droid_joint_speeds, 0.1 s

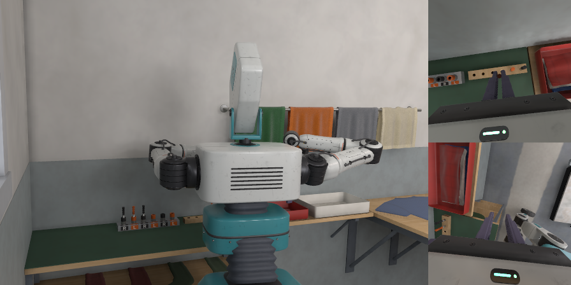R joints 113 72 -96 138 -81 93 -36, 327 -268 170, 14 -2 -99, -97 -22 -13, 34. L joints 93 7 -94 78 -108 83 -99, 576 -2 110, 38 5 -92, 15 -99 1, 10. Torso joints 325. Base. Camera -1199 391 609, 97 -22 -13, -22 -98 2

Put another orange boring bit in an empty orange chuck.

[0.00, -0.01, 0.00, 0.00, 0.00, 0.00, 0.01, 0.73, 0.07, 0.29, 0.03, 0.40, 0.04, 0.08, 0.09, 1.00, 0.000, 0.000, 0.000, 0.00]
